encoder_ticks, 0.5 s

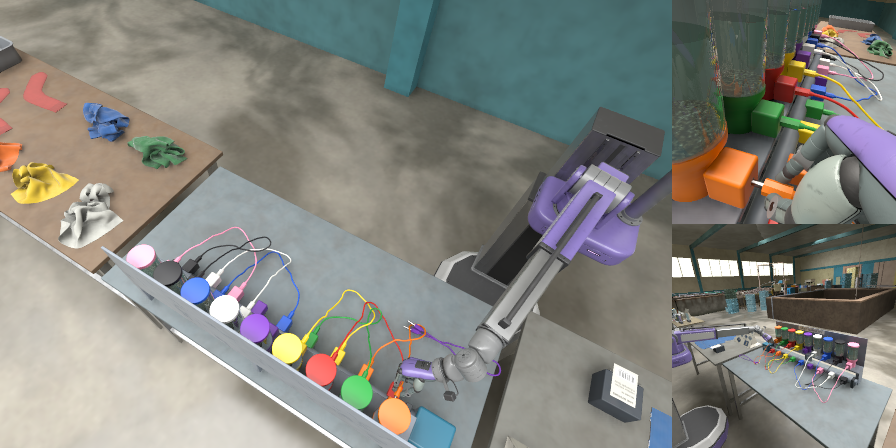R joints 11 84 286 -40 -54 106, 915 -257 156, 52 -1 -86, -1 -100 1, 0, tips 16 38 122, 16 62 122, 7 32 69, -8 28 63, -17 31 55. Torso joints 704. Base. Camera 1222 -362 1309, -50 -26 -83, -54 84 6
2172,3001,286,1592,1433,3249,0,16,38,122,16,62,122,7,32,69,-8,28,63,-17,31,55,704,0,0,2048

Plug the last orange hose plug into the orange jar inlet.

2178,2999,275,1600,1447,3239,0,17,40,121,16,61,122,6,33,74,-8,29,65,-16,31,61,704,0,0,2048
